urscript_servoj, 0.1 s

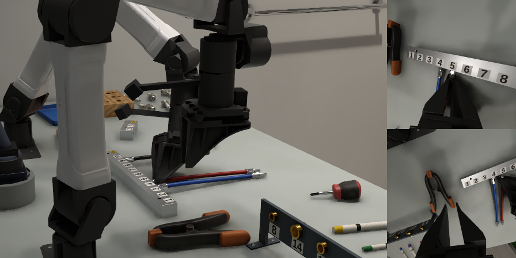R joints 19 -1 106 76 90 23, 266 -210 919, -2 0 -100, 8 100 0, 21. L joints 42 31 95 46 62 47, 273 -41 820, -23 -42 -88, -9 91 -41, 10. Camera -97 -1124 1278, 36 88 -30, 93 -37 2
servoj([0.3283, -0.0124, 1.8472, 1.3234, 1.5643, 0.4064]) # right
rq_move(184) # right
servoj([0.7414, 0.5488, 1.6641, 0.7969, 1.0834, 0.8163]) # left
rq_move(220) # left

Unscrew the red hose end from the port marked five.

servoj([0.8062, 0.7164, 1.3348, 1.1579, 1.2646, 0.8772]) # left
rq_move(254) # left
